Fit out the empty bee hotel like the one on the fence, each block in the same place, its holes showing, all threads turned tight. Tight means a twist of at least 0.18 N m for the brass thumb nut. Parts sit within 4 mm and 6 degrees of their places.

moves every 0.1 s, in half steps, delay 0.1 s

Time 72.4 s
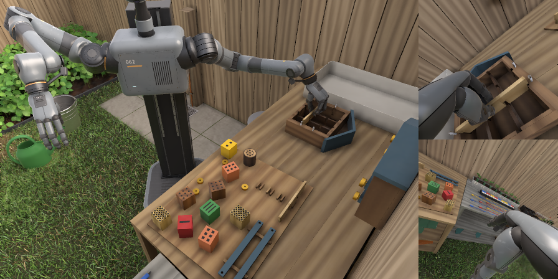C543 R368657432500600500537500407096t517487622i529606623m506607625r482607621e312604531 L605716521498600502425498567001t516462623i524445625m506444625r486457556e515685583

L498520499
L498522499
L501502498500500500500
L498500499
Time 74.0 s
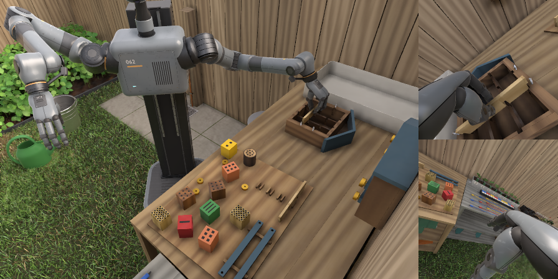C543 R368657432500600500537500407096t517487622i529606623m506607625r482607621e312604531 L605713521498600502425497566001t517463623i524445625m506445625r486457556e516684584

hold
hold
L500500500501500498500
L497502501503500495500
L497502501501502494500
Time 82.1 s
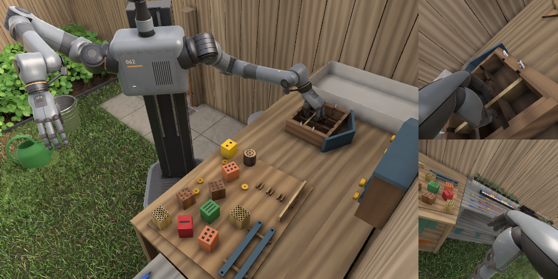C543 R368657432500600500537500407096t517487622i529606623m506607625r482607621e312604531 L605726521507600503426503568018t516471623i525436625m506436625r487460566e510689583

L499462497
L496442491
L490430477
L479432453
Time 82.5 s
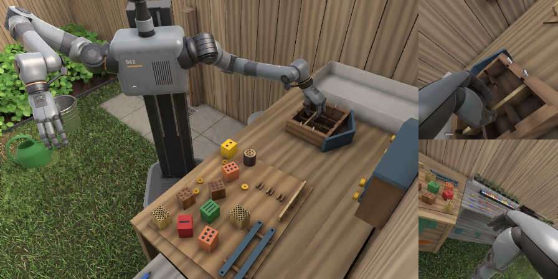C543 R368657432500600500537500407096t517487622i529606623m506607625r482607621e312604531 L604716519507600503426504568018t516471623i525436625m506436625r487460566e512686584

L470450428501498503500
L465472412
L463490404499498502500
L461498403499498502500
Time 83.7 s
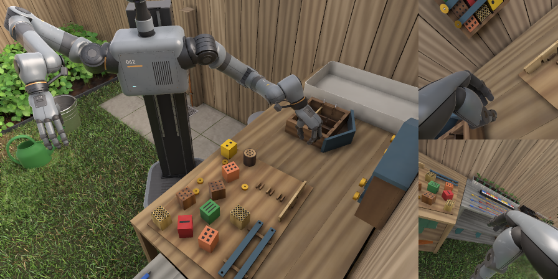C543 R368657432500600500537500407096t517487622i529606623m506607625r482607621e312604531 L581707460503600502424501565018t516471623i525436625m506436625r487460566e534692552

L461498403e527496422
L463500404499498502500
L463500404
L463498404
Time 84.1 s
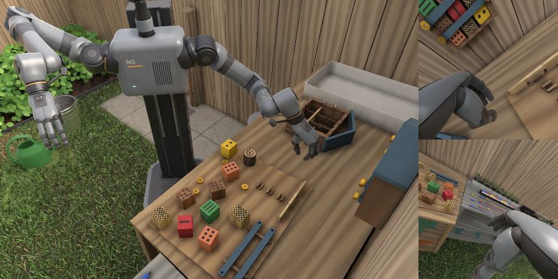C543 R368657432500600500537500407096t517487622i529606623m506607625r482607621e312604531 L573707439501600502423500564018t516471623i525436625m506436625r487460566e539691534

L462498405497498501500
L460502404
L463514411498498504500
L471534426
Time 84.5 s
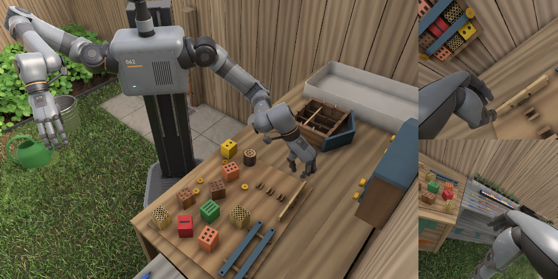C543 R368657431500600500537500407096t517487622i529606623m506607625r482607621e312604531 L565707418500600501422500563018t516471623i525436625m506436625r487460566e538690515

L480552447
L490554472
L494542490
L498520499
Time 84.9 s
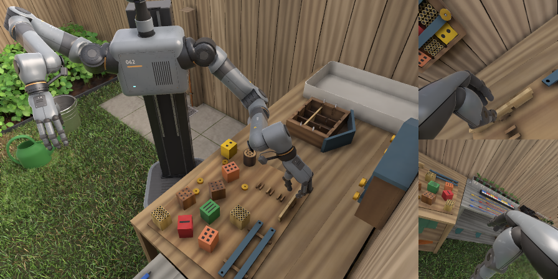C543 R368657431500600500537500407096t517487622i529606623m506607625r482607621e312604531 L561718408499600501422499563018t516471623i525436625m506436625r487460566e535692510

hold
hold
hold
L501510503e503498506
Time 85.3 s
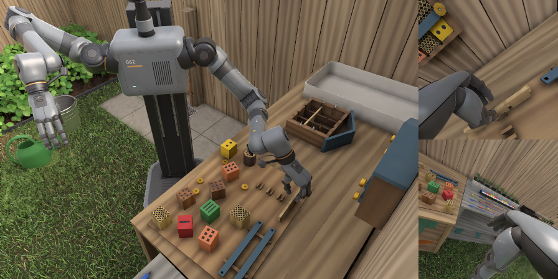C543 R368657431500600500537500407096t517487622i529606623m506607625r482607621e312604531 L561719408499600501422499563018t516471623i525436625m506436625r487460566e534692510

L500522504
L501526503
L501526503
L500524500
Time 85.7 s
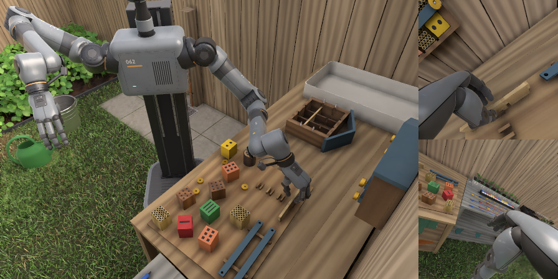C543 R368657431500600500537500407096t517487622i529606623m506607625r482607621e312604531 L561724408499600501422499563018t516471623i525436625m506436625r487460566e534693512

L500522500500502500500
L500512500
hold
hold
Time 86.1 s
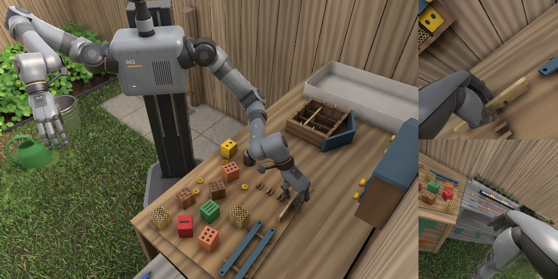C543 R368657431500600500537500407096t517487622i529606623m506607625r482607621e312604531 L561727408499600501423499563018t516471623i525436625m506436625r487460566e534694512

Lt500498500i500504499m500504499
Lt500496500i499507499m500506499
Lt500496500m500505500
Lt500496500i500504500m500504500
Lt500496500i500504500m500504500
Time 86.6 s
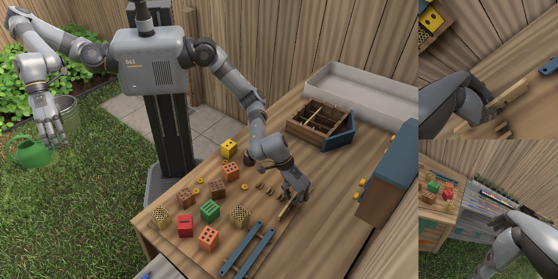C543 R368657431500600500537500407096t517487622i529606623m506607625r482607621e312604531 L561727408499600501423499563008t517466623i524442624m506441625r487460566e534694512

Lt500496500i500504500m500505500
Lt500501500i500499500m500505500
Lt502487496i500506498m500505497r500500499
Lt504472488i499512494m500510493r500500497
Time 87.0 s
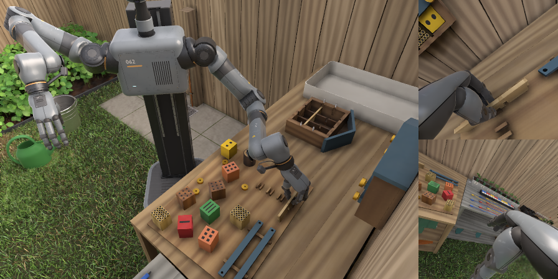C543 R368657431500600500537500407096t517487622i529606623m506607625r482607621e312604531 L561727408499600501423499563005t516466624i524444624m506445625r487460566e534694512

Lt506463481i499518492m500515490
Lt505466482r500500497
Li498519492m500517491r500500497
Lr500500497
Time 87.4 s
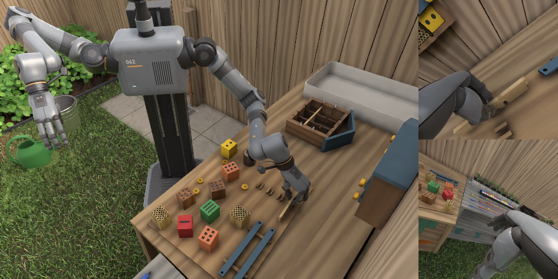C543 R368657431500600500537500407096t517487622i529606623m506607625r482607621e312604531 L561727408499600501423499563002t516462622i524444624m506444624r487460562e534694512

Li498519491r500500497
hold
L499498502m500517490r500499497
L499484502
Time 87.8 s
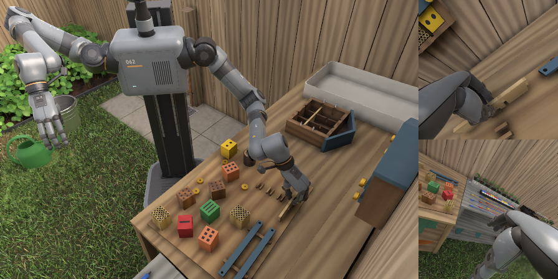C543 R368657431500600500537500407096t517487622i529606623m506607625r482607621e312604531 L561727408499600501423499563002t516462622i524444624m506444624r487459559e534694513

L499464502
L497440501r500499499
L501422503
L507410513
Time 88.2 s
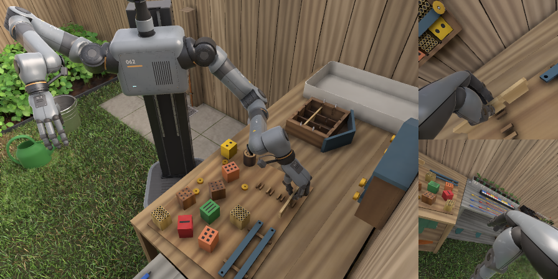C543 R368657432500600500537500407096t517487622i529606623m506607625r482607621e312604531 L561715408499600500423499563002t516462622i524444624m506444624r487458557e535691511

L515410528e524476506
L528428553
L541454578499502502500
L547480590
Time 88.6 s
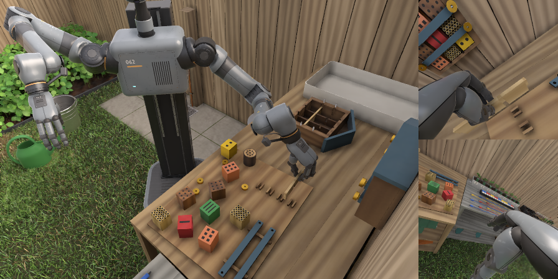C543 R368657431500600500537500407096t517487622i529606623m506607625r482607621e312604531 L567700419499600500423499564002t516462622i524444624m506444624r487458557e540688517

L551494592
L551502592502502501500
L551502592
L549500591500502500500
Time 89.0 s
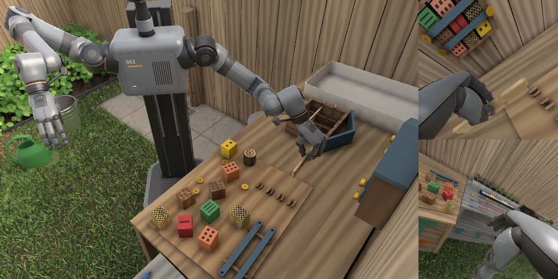C543 R368657431500600500537500407096t517487622i529606623m506607625r482607621e312604531 L578699440498600500424499564002t516462622i524444624m506444624r487458557e540690535

L549500591
L551500592
L551500592501500503500e484496564
L551500592501502503500
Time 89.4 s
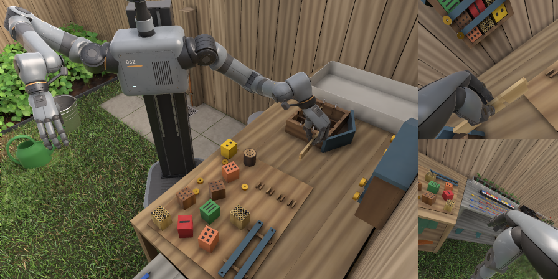C543 R368657431500600500537500407096t517487622i529606623m506607625r482607621e312604531 L588699460498600499424499565002t516462622i524444624m506444624r487458557e536691549

L551500592
L551500592
L551502592500500500500
L551502592500502500500
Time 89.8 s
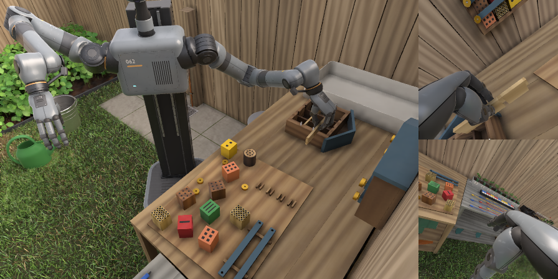C543 R368657432500600500537500407096t517487622i529606623m506607625r482607621e312604531 L599699481497600499425499566002t516462622i524444624m506444624r487458557e532690560

L552500590
L551500592
L549504591499500502500
L545516582
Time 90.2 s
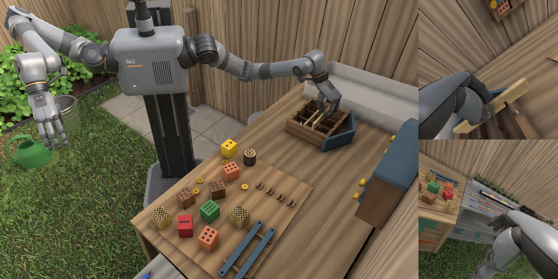C543 R368657432500600500537500407096t517487622i529606623m506607625r482607621e312604531 L610700501497600499425499566001t516462622i524444624m506444624r487458557e529688567

L539532568500502500500
L525542543
L512542520
L503526506
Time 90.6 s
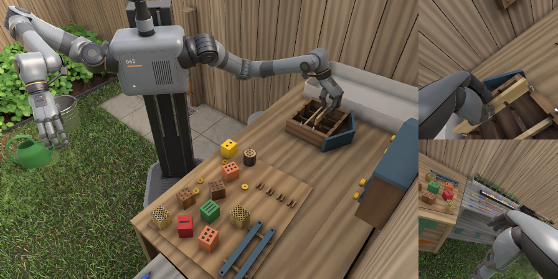C543 R368657432500600500537500407096t517487622i529606623m506607625r482607621e312604531 L616708512497600499426498567001t516462622i524444624m506444624r487458557e527689569

Lt506468484i498520491m500518490r500499499
hold
hold
hold
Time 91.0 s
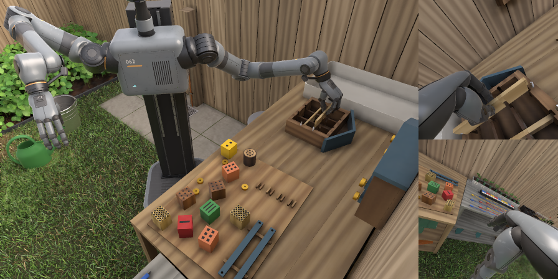C543 R368657432500600500537500407096t517487622i529606623m506607625r482607621e312604531 L616709512497600499426498567002t517462623i524444625m506445624r486457556e526689569

hold
L499502497496502498500
L499502497494502499500
L498502499494502499500
L498504499495502497500
L498506499
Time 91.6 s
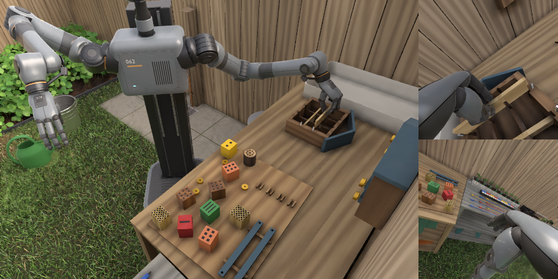C543 R368657432500600500537500407096t517487622i529606623m506607625r482607621e312604531 L615709511498600495427502568002t517462623i524444625m506445624r486457556e525690569

L500506500
L504506502
L504508505
L504508502
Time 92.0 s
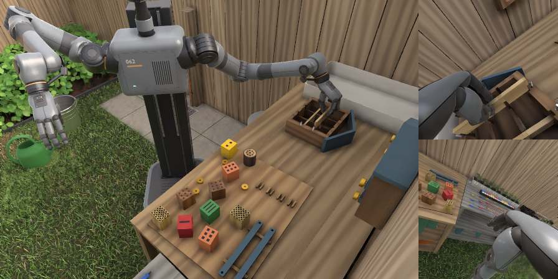C543 R368657431500600500537500407096t517487622i529606623m506607625r482607621e312604531 L616711512499600494427503568002t517462623i524444625m506445624r486457556e524691569

L500508500
L498508499501500498500
L496508498502500496500
L496508498504500497500
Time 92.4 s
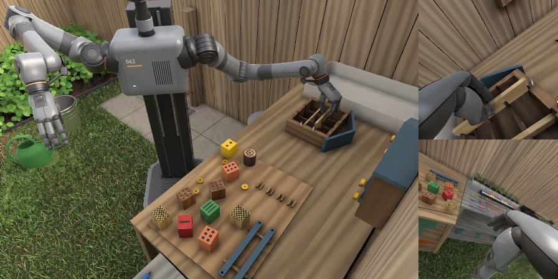C543 R368657431500600500537500407096t517487622i529606623m506607625r482607621e312604531 L616713512499600495427503568002t517462623i524444625m506445624r486457556e523691569

L497508501
L497508501501500498500
L500508500
L500508500
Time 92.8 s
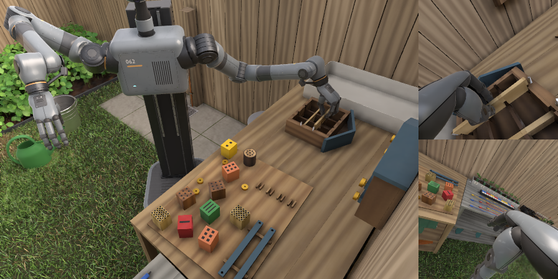C543 R368657431500600500537500407096t517487622i529606623m506607625r482607621e312604531 L615714512501600496427503568001t517462623i524444625m506445624r486457556e523692569

L500508500
L500506500
L500504500
Lt505468484i498521490m500517490
